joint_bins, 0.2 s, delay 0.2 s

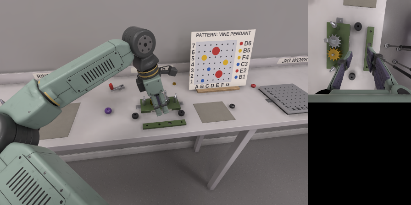R joints -64 100 66 115 65 93 21, 645 -25 73, 6 -25 -97, -98 -20 0, 40. Torso joints 553. Camera 240 0 441, 76 0 -66, -1 -100 0

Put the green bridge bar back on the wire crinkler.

134 135 131 131 127 133 124 85 128
